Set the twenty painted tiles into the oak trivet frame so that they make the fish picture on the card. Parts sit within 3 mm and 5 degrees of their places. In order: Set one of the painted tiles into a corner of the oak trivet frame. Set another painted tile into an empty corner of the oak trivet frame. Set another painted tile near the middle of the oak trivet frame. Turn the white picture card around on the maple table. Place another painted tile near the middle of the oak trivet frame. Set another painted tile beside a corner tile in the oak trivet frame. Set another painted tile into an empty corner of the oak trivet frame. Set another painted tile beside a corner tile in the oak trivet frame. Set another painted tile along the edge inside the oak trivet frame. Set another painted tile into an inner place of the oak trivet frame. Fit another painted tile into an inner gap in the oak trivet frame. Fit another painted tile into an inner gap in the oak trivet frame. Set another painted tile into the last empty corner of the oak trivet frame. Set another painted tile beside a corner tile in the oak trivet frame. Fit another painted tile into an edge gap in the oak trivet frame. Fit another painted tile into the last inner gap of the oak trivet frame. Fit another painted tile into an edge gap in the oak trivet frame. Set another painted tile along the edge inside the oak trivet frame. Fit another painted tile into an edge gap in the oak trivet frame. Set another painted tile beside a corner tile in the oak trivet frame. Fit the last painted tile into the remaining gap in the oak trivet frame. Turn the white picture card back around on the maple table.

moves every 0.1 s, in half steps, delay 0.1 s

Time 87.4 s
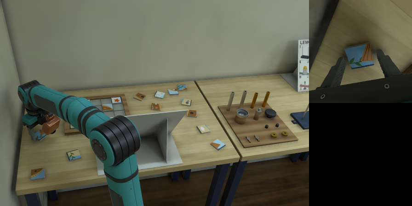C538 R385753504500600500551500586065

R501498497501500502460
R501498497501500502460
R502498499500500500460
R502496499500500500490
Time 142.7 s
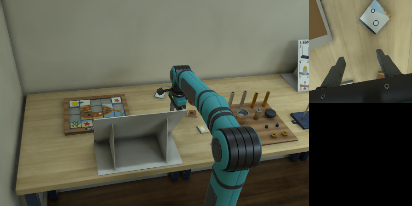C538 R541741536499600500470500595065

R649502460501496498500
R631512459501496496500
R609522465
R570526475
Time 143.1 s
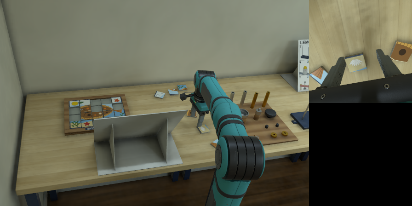C538 R565743530499600500467500595065

R539522486501498498500
R515512493
hold
hold
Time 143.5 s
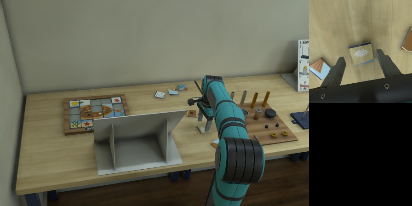C538 R572746528499600500467500594065

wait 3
R498500499
hold
hold
R499498497
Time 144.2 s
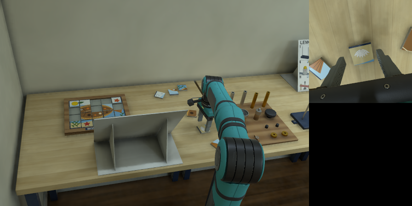C538 R572747528500600500466500594065

hold
R499498497
hold
R500504500
R499516502
R499526502
R497528501
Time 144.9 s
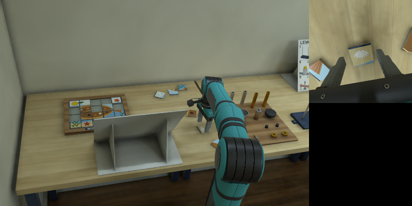C538 R572748528500600500466500594065

R498522499
R498514499
R501508498
hold
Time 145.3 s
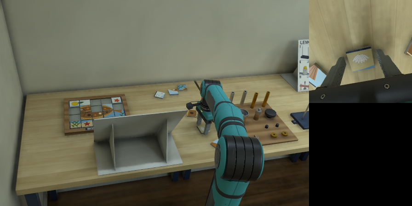C538 R571752528500600500466500594065

hold
hold
R499498497500500500460
R499498497500500500460
R499498497500500500460
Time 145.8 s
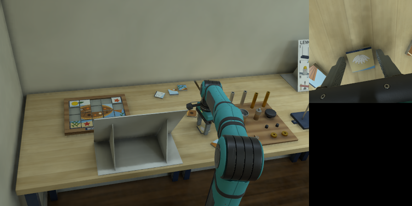C538 R572753528500600500467500594054

R501498498500500500490
R501498498500500500490
R501498498500500500490
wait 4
R500490500
R498478499
R491458501500496500500
R480442503500492500500
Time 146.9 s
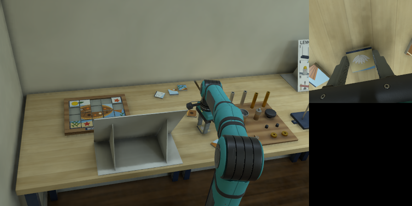C538 R572752528500600500466500594050

R449442511500480500500
R416454520500470500500
R383474528500460500500
R362488530500454500500
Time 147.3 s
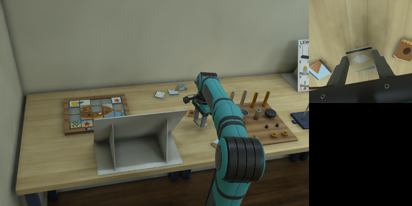C538 R564743530500600500457500590050

R351496526499452502500
R346498522499450502500
R347498517500450503500
R346498511500450503500
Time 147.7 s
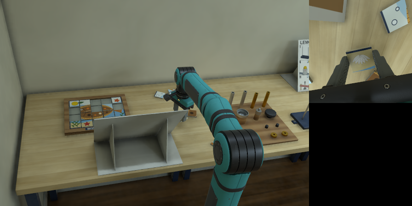C538 R540742535501600500434501575050

R347498507500450503500
R347498501500450503500
R347498497501450502500
R349498491501450502500
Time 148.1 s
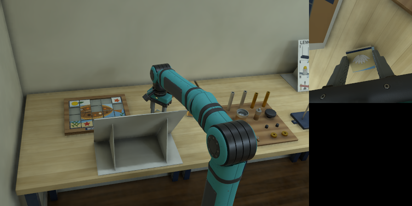C538 R513741537501600500415501552050

R350498487501450502500
R351498480499450503500
R351500476499450503500
R351498472499450502500
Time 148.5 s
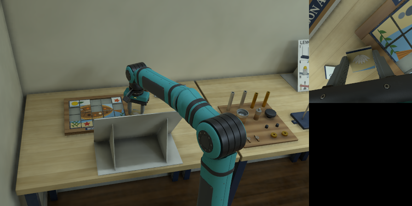C538 R487741535501600500403501524050

R352500467500452502500
R356502464500452502500
R375514463500456502500
R399526467500462502500
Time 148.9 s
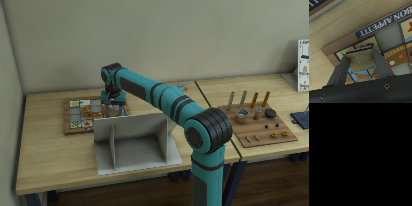C538 R462742530501600500400501495050

R434528476500474502500
R466524486
hold
R499504498
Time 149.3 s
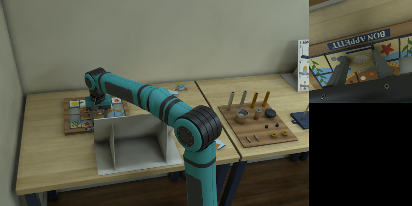C538 R447747526501600500403501477050

hold
hold
R500500498
R500504498
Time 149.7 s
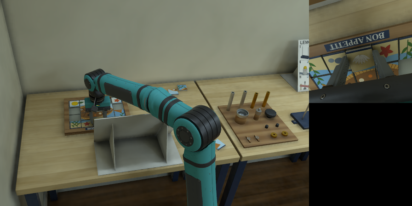C538 R447747526500600500403500477050

R500506498
R502506499
R502504499
R502502499500500500511
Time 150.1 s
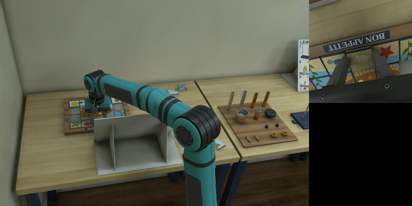C538 R447749526500600500403500477050

hold
hold
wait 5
R504496499
hold
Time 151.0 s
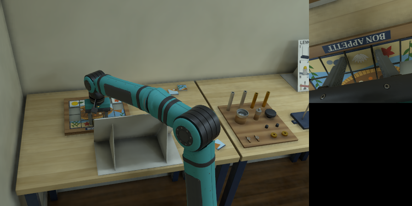C538 R447749526500600500403500477061

hold
hold
R502490499
R502482499500500500504
R510466500
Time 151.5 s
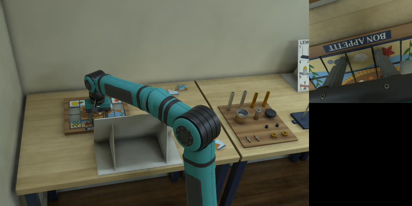C538 R447749526500600500403500477061

R522454503
R553458512500504502500
R587470523500508500500
R622486532500512500500
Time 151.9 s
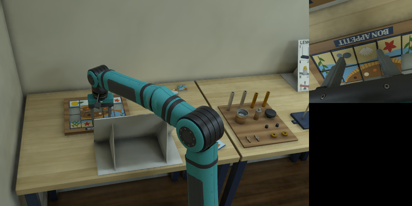C538 R452742527500600500402500478065

R641494538500512500500
R653496540500512500500
R657498542500512500500
R658498541502514498500
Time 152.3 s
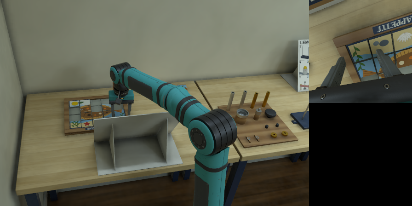C538 R476742534499600499401499485065

R658498542502514498500
R658496541502514498500
R659496541500512498500
R659498542500512498500
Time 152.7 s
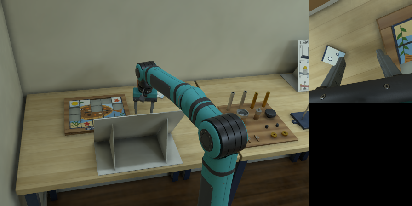C538 R503742541499600500400499494065

R658498543500512498500
R659498542500514498500
R657498543500514498500
R658500542500512498500
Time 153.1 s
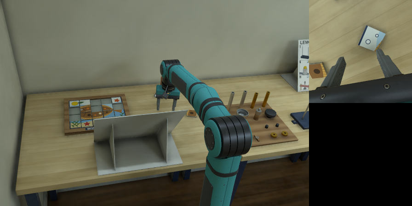C538 R530741549499600500400499501065

R653502542502512498500
R636512536502512498500
R610522528502510498500
R572526518500506498500
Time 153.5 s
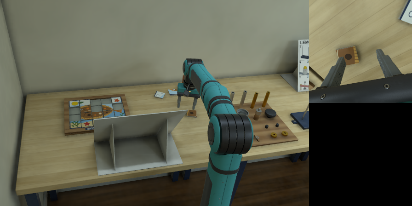C538 R555743556499600500400499509065

R539522510
hold
R504504500
hold
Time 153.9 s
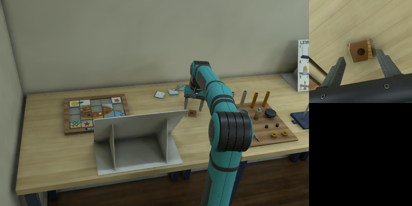C538 R562746558499600500401499511065

hold
hold
R498498498
R496498498
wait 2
R500498498
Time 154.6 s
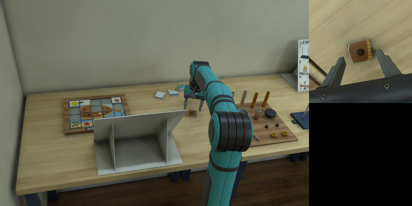C538 R562747558500600500401500511065

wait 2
R500510498
R502520498
R502528498
R500526498
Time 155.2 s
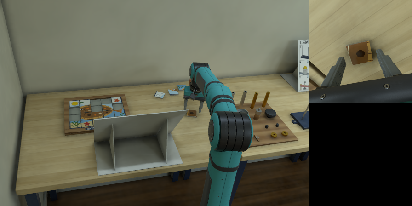C538 R562749558500600500401500511065

R500520498
R500512498
R500504498
R500500498
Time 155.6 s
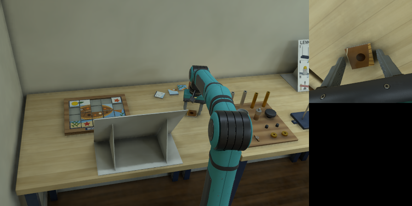C538 R562753558500600500401500511065

R500498498500500500460
R500498498500500500460
R500498498500500500460
R500498498502500500490
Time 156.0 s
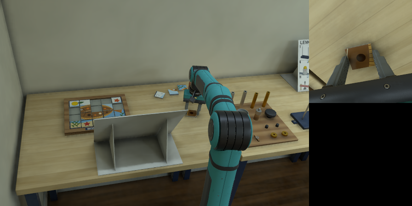C538 R562753558500600500401500511050

R500498498502500500490
R500498498500500500490
hold
hold
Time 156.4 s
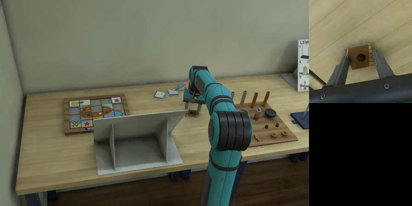C538 R562753558500600500401500511050

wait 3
R500490498
R500480498
R492458499502502500500
R482442498500506500500
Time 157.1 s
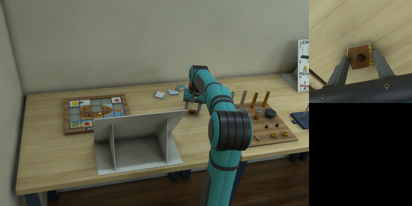C538 R562752558500600500401500511050

R451442495500516500500
R419454495500526500500
R386474494500534500500
R367486495500538500500
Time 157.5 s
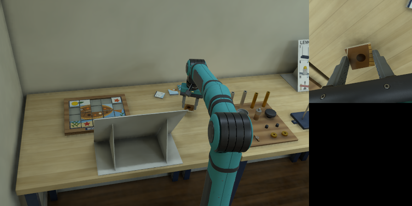C538 R555743557500600500402500519050

R356494494500540500500
R353498493501542502500
R352498493501542502500
R353498494499542503500
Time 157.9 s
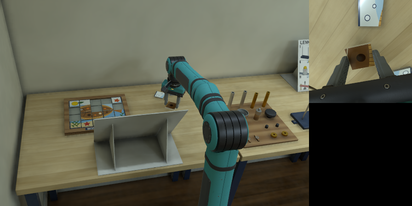C538 R531742557501600500409501541050

R352498494499542503500
R352498492499542503500
R352496491501542502500
R353498492500542500500
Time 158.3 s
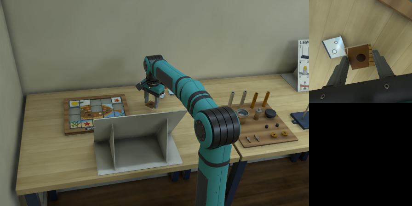C538 R505742556500600500422500563050

R353498493499542501500
R353500494499542501500
R353498494500542503500
R355498494500542503500
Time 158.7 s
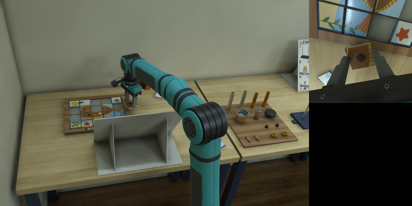C538 R480742555501600500440501580050

R356498494501542503500
R359502494499540502500
R376514496499536502500
R400524496499530502500
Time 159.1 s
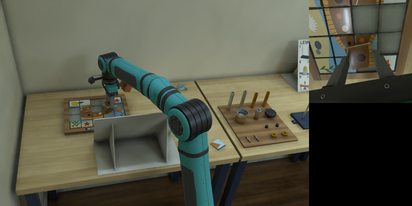C538 R454742554500600500462500593050

R437526497499522502500
R468522497
R488512497
hold
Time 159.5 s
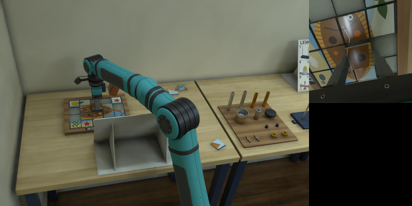C538 R441746554500600500476500597050

hold
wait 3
R502496499
R504496499
hold
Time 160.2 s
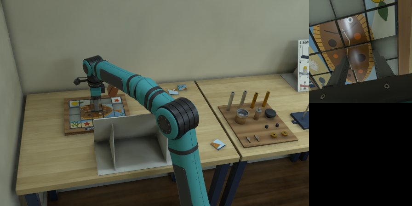C538 R440747554500600500476500597050

hold
R502496499
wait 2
R502500499
R504504499
R504508499
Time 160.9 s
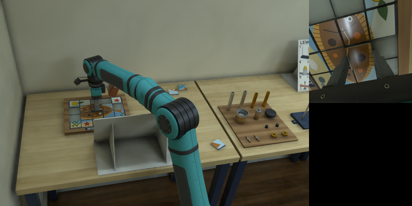C538 R440747554500600500476500597050

R502508499
hold
R500502498502500500511
hold
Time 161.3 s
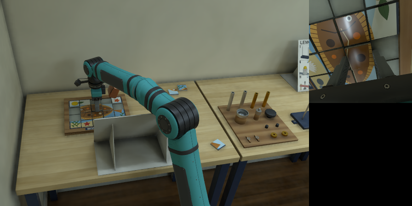C538 R441749554500600500476500597050

hold
R502496499500500500500
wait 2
R502490499
R502482499500500500504
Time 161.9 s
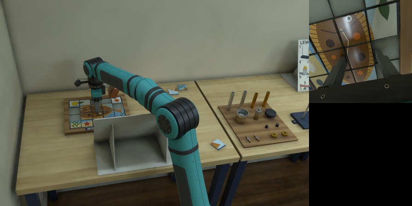C538 R441749554500600500476500597061

R508464500500502500500
R520454501500504500500
R550458506500512500500
R580472510500520500500
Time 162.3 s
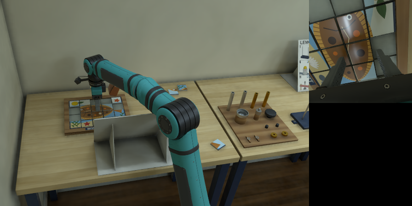C538 R442745554500600500477500597065

R612484512500526500500
R630492511500530500500
R641494505500532500500
R644496501500532500500
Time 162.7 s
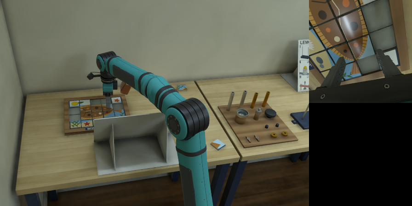C538 R458742556500600500491500600065

R644496494500532500500
R646498487500532498500
R647498478500530498500
R648496471502530498500
